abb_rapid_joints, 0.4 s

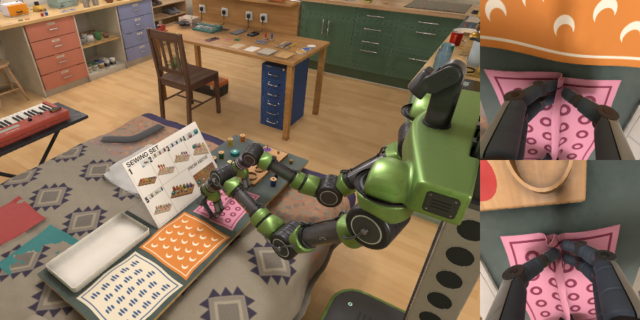R joints -13 36 78 -10 -74 -167, 734 -92 15, 0 -1 -100, -100 2 0, 3, tips 0 -10 142, 12 10 144, -12 11 144. L joints -12 38 75 -7 -75 -170, 740 100 15, -3 0 -100, 100 -2 -3, 4, tips 0 11 142, 12 -10 144, -12 -10 145. Torso joints 362. Base. Camera 17 947 1042, 47 -68 -56, -83 -56 -1
T_ROB_R: MoveAbsJ [-13.1,36.4,77.9,-9.9,-74.4,-166.6], vmax, fine, tool0;
T_ROB_R: g_MoveTo 3.0;
T_ROB_R: Set_thumb [0.0,-9.7,142.4];
T_ROB_R: Set_index [11.5,10.1,144.3];
T_ROB_R: Set_middle [-11.5,10.7,144.4];
T_ROB_L: MoveAbsJ [-11.7,38.2,75.1,-6.9,-74.7,-170.2], vmax, fine, tool0;
T_ROB_L: g_MoveTo 4.1;
T_ROB_L: Set_thumb [0.0,10.9,142.3];
T_ROB_L: Set_index [11.5,-10.1,144.4];
T_ROB_L: Set_middle [-11.5,-10.3,144.6];
Set_torso [361.5];
Set_base [0.0,0.0,0.0];

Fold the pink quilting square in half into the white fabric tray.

T_ROB_R: MoveAbsJ [-13.1,36.3,77.8,-9.9,-74.3,-166.5], vmax, fine, tool0;
T_ROB_R: g_MoveTo 0.0;
T_ROB_R: Set_thumb [0.0,7.3,134.4];
T_ROB_R: Set_index [11.5,-4.1,138.8];
T_ROB_R: Set_middle [-11.5,-4.9,139.0];
T_ROB_L: g_MoveTo 0.0;
T_ROB_L: Set_thumb [0.0,-7.5,133.9];
T_ROB_L: Set_index [11.5,6.3,138.1];
T_ROB_L: Set_middle [-11.5,5.8,138.3];
Set_base [0.0,-0.2,0.0];
